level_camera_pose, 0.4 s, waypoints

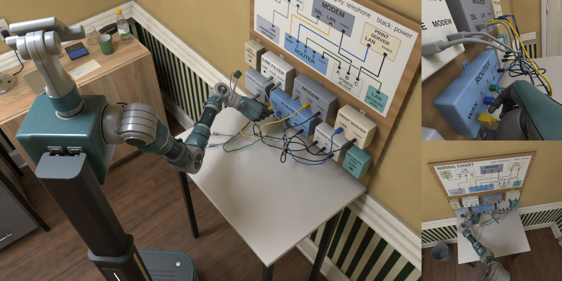R 153 1136 1117, 69 61 40, 55 -7 -83, 14, tips 15 26 124, 15 67 125, 6 43 73, -10 40 63, -22 39 59. Base. Camera 1248, -6 76 65, 100 8 0
R538784529569561540555493417014t500500500i500500500m500500500r500500500l500500500 B500500500

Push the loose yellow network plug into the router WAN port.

R538784529569561540555493417008t501505500i500496500m500500502r500500502
